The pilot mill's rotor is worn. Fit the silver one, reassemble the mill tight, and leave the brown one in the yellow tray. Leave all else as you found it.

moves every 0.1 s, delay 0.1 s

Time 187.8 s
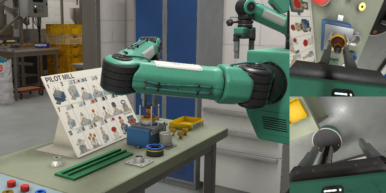C510 R609533712499600500569501572110e691513738 L502571625500600500576500435032e481531536

L501499499501558500500
L501499499501558500500
L501499499500558501500e499503502
L501500499500558501500
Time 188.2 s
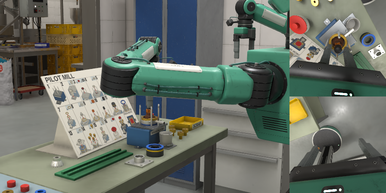C510 R609533712499600500569501572110e691513738 L502571625500600500498500400032e481533536

L501499500500559500500
L501499499500559500500e499504500
L501499499501558500500
L501499499501558500500
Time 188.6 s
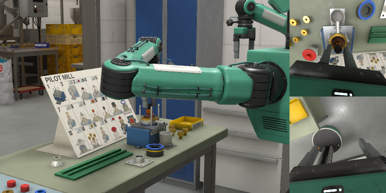C510 R609533712499600500569501572110e691513738 L502572625500600500422500438032e481535536

L500500499500554500500e500501502
L500499500500534500500
hold
hold
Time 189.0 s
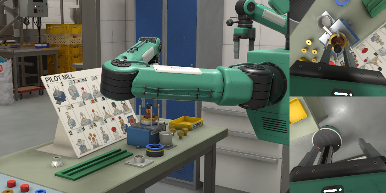C510 R609533712499600500569501572110e691513738 L502571625500600500400500496032e481535536

L501500499
hold
hold
L501500499
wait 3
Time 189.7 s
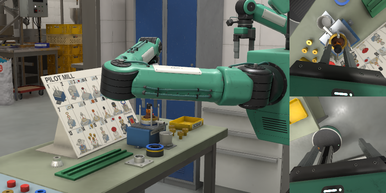C510 R609533712499600500569501572110e691513738 L502572625500600500400500496032e481535536

L501499499500476500468
L501499499500451500500
L500499499500443500500
L501499499500442500500e500496499
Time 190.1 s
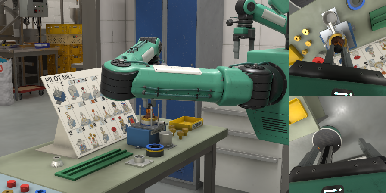C510 R608533712499600500569501572110e691513738 L502572625500600500413500451020e481535536

L501499499500442500500
L501499499500442500500
L501499499500442500500e500496500
L501499499500442499500
